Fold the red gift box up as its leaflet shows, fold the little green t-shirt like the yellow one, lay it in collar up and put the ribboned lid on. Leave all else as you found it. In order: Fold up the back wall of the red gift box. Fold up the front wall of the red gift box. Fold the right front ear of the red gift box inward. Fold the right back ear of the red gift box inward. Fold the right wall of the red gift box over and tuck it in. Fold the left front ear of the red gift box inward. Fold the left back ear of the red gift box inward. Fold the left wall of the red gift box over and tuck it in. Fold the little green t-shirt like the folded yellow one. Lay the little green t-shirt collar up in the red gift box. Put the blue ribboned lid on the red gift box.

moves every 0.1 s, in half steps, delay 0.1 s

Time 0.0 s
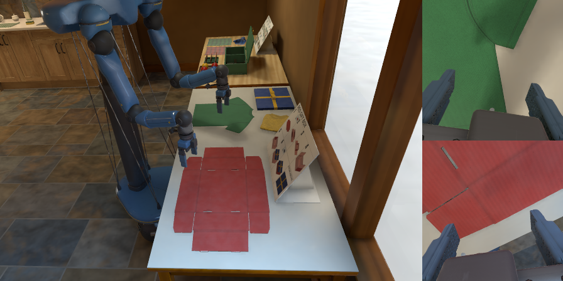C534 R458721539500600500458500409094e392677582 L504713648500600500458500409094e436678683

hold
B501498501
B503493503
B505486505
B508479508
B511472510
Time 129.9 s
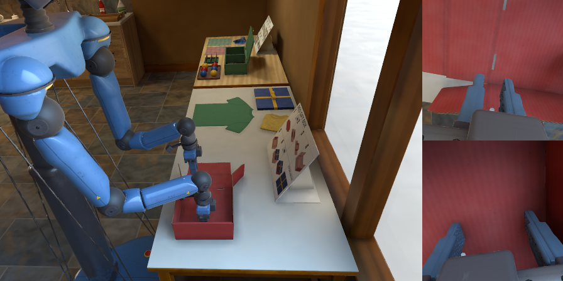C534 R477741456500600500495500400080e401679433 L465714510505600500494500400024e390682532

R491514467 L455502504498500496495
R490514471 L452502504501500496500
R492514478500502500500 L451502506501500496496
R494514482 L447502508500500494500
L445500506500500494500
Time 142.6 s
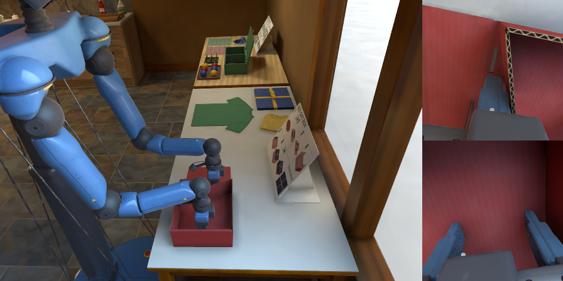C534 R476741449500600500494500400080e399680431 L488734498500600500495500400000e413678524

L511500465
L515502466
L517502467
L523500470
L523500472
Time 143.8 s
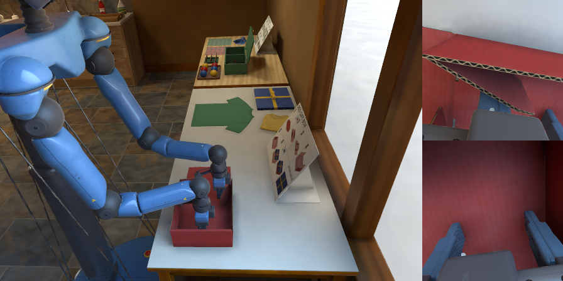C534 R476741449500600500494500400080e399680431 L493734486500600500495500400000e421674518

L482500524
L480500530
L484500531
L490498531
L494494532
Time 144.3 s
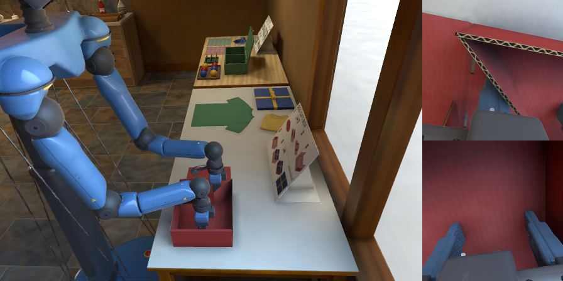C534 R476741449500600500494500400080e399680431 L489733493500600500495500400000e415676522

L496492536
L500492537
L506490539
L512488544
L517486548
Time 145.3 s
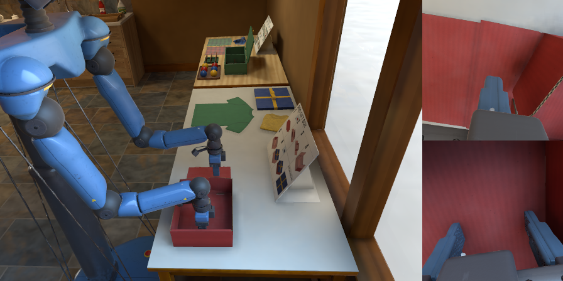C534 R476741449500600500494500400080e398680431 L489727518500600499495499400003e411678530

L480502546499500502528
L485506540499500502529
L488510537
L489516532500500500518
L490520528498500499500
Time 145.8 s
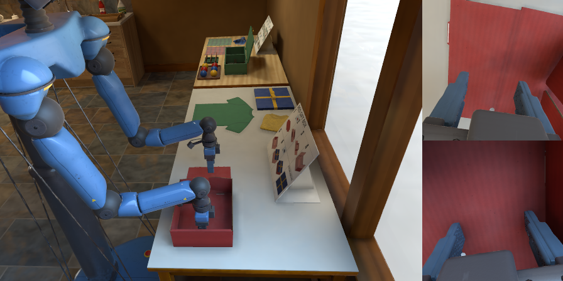C534 R476741449500600500494500400080e399680431 L484728531500600497495497400061e405680534

L491524524497500500519
L492530519
L494530513
L498518506
L500506500
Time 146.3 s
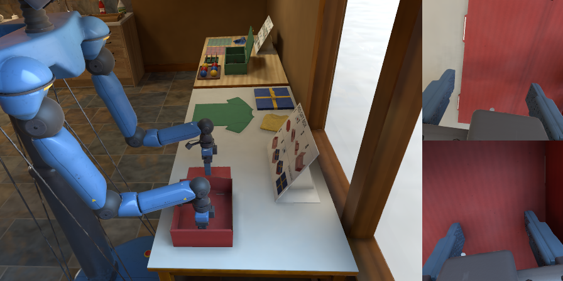C534 R476741449500600500494500400080e398680431 L481735538500600495495495400094e401681535

hold
hold
L504512498
L504524498
L503524497
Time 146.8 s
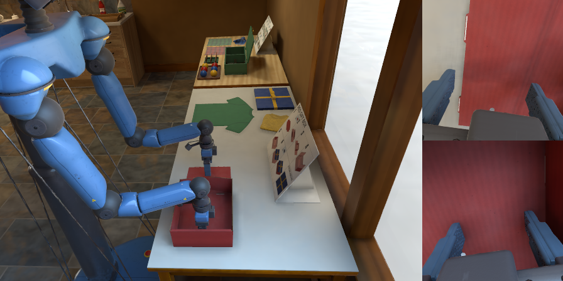C534 R476741449500600500494500400080e399680431 L480737538500600496495496400094e401681535

L502520494
L504516495
L504510495
L502506494
L502506491
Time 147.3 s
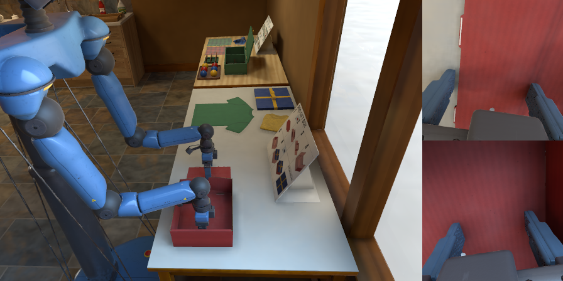C534 R476741449500600500494500400080e399680431 L481741538500600496495496400094e401681535

L500504487
L502504486
L502504486
hold
L501502490
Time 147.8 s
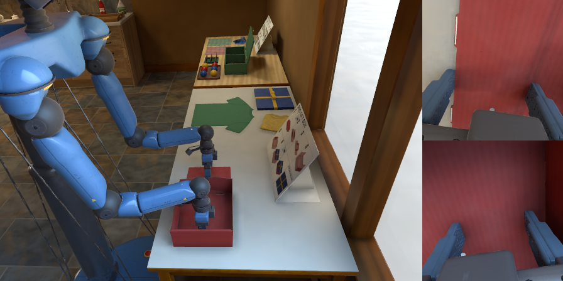C534 R476741449500600500494500400080e399680431 L480741536500600497495497400094e401681534

L502500491
L502494491
L502490491
L502486491
L501484490
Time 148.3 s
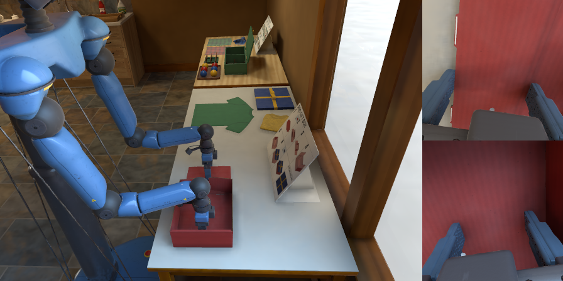C534 R476741449500600500494500400080e399680431 L481740536500600497495497400094e401681534

L502480488
L500478487496500502500
L500474484493500502500
L500472482492500501500
L501472480492502501500
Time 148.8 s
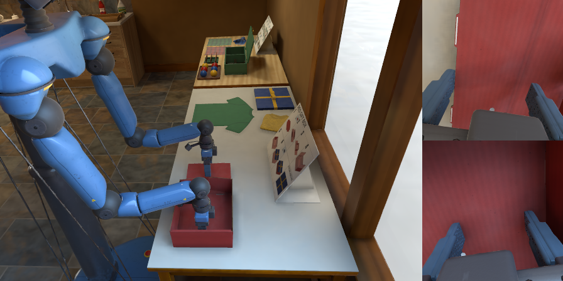C534 R476741448500600500494500400080e398680431 L480733535500600495495495400094e401681534

L501472477490502502500
L501474474487500503500
L501476474487500503500
L502476473487500500500
L500480472489500501500
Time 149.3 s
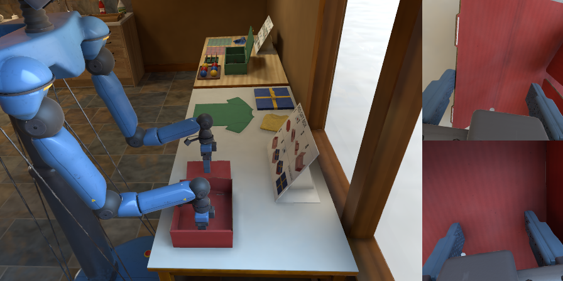C534 R476741448500600500494500400080e398680431 L480726531499599488495488401094e402681534

L501488477490502502500
hold
hold
hold
L503496481493500499500
L502486470489500501500
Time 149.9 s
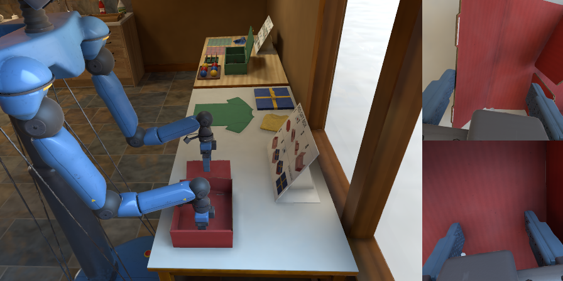C534 R476741448500600500494500400080e398680431 L480723528499599484495484401094e403681534

L500486463489502501500
L501488462492502501500
L499492460492500501500
L501496459492500501500
L501500459
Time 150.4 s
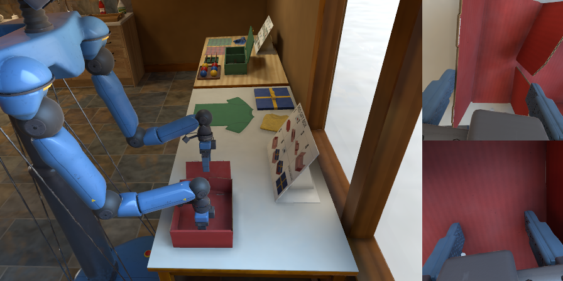C534 R476741448500600500494500400080e398680431 L480718521499598480495480402094e403680534

L501502459493502502500
L501506462
L501510462
L501512464
L501514467
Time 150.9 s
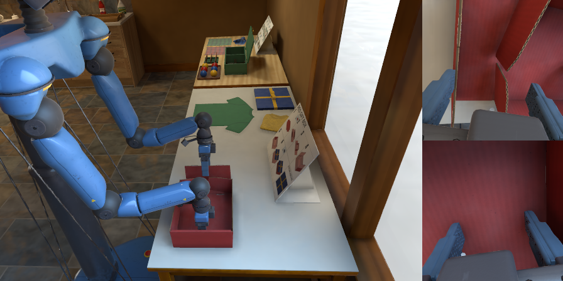C534 R476741448500600500494500400080e399680431 L479716511498597478495477403094e404680532

L502514470
L502516473497500500500
L502516476
L502516478
L502512486
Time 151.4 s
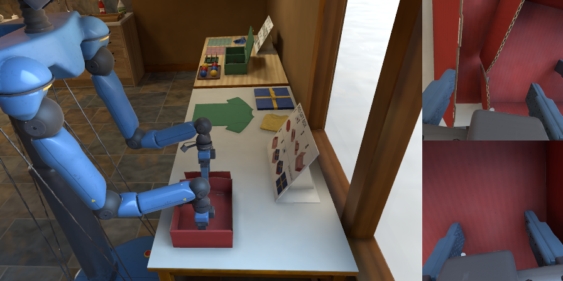C534 R476741448500600500494500400080e398680431 L479719504499597477495477403094e403680531

hold
hold
hold
L503498513
L504490527497500500500
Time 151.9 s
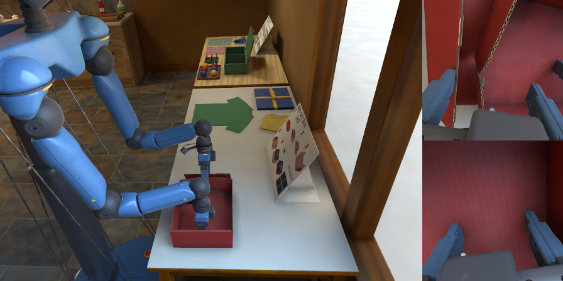C534 R476741448500600500494500400080e398680431 L479720502499597476495476403094e403680530

L504490532
L505494535496500502500
L505498538496500502500
L505502541497500500500
L504500542494500500500
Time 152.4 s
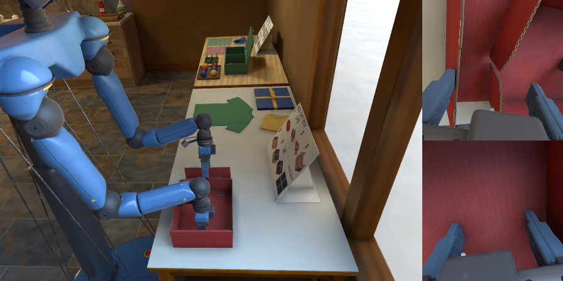C534 R476741448500600500494500400080e398680431 L479717511498597474495474404094e404680532

L504498542494500500500
L505502544494500500500
L507506542492500501500
L505508544489500501500
L506510546489500501494
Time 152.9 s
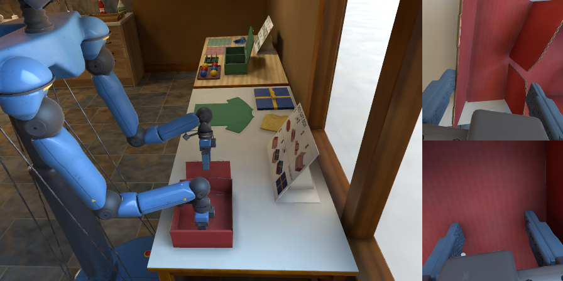C534 R476741448500600500494500400080e398680431 L480717523498595468495468405094e404680535

L506512546486500501500
L506514546483500501478
L506518546483500501500
L507520548480500502460
L506522549477500502466
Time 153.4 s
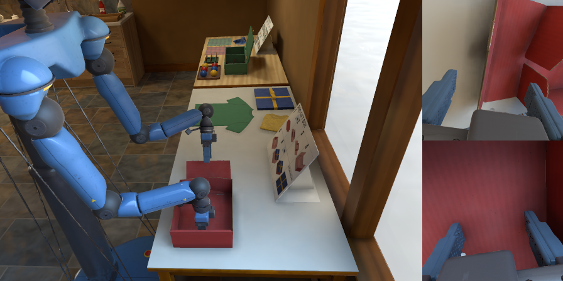C534 R476741448500600500494500400080e398680431 L480720536497589454495454411083e406680540

L506524549477500502460
L506526549476500501466
L506526546476500501500
L504518529486500501500
L502506510
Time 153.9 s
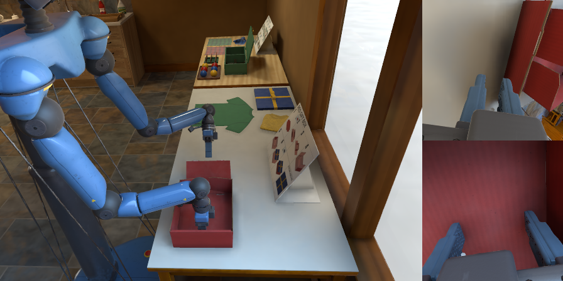C534 R476741448500600500494500400080e398680431 L481727550496576435495434425020e414676550

hold
hold
L502516476
L502532454500498503500
L498532449
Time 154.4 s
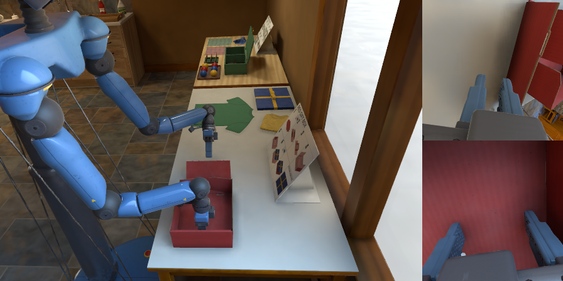C534 R476741448500600500494500400080e398680431 L481729549496575433495433426020e414676550

L499522455
L499514460
L501506464
L502500470
L502490476500500500505
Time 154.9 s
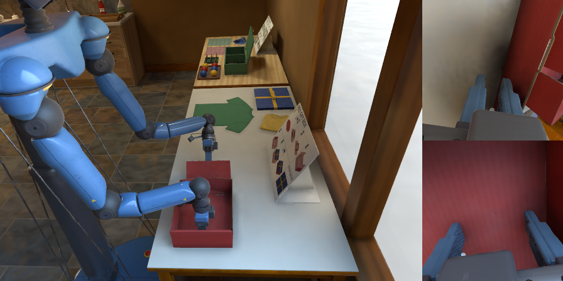C534 R476741448500600500494500400080e398680431 L480734537496575434497433425020e411678545

L502482478
L502480478500500500512
L502478478
L501476477498500499515
L502476476
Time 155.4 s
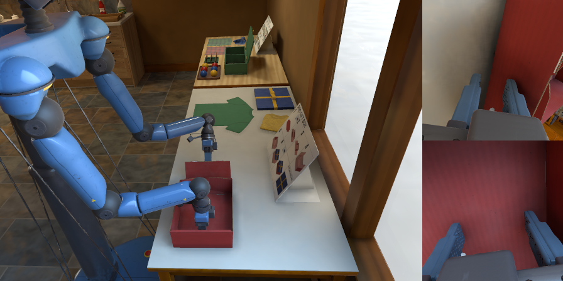C534 R476741448500600500494500400080e398680431 L480729532496575434496434425032e408679542

L502478476500500497509
L502482473500500497500
L502484470498500496509
L501484467498500496500
L501486464498500496506
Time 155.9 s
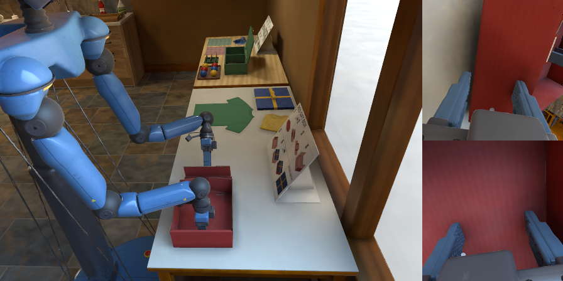C534 R476741448500600500494500400080e398680431 L480723525499575433494433426058e405680540

L502488460500500497500
L502490460500500497503
L502494457
L500496456
L501498459
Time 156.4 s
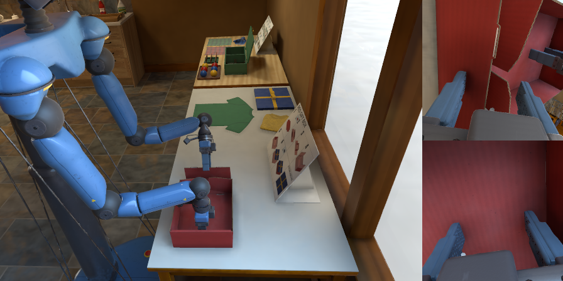C534 R476741448500600500494500400080e398680431 L480720514501574433492433426067e401681537

L501502462
L500506463499500502500
L500508463500500503500
L500510466502500504500
L500510466500500506500
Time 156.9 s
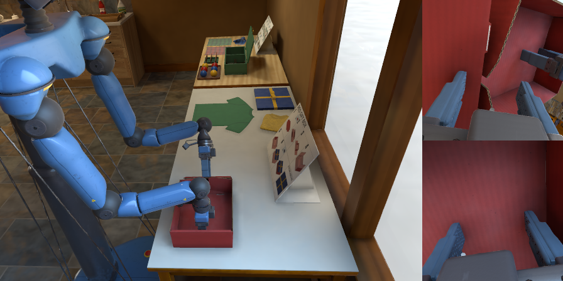C534 R476741448500600500494500400080e398680431 L479720504500575434492434425067e400681535

L500512469503500505500
L501514474505498504500
L500512479507498504500
L501512483509500502500
L502512486512500502500
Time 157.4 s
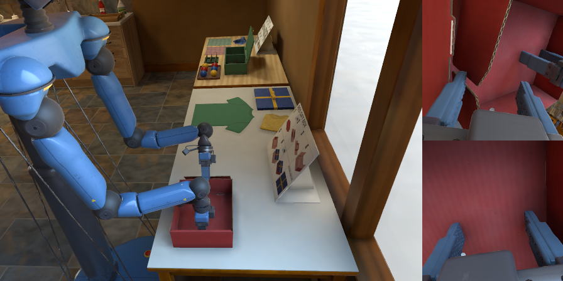C534 R476741448500600500494500400080e398680431 L478723497498578437496437422066e400681534

L502510488514500502503
L502510491518500500500
L502508494518500500500
L503506497511500499500
hold
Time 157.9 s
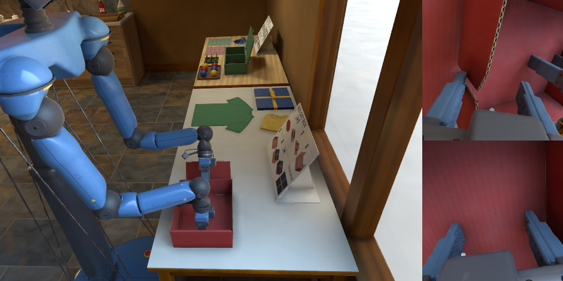C534 R476741448500600500494500400080e398680431 L478725494497586449496449414070e401681532

L503502500
hold
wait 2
L504480501
L505458504500500497497
L505454507500500494500
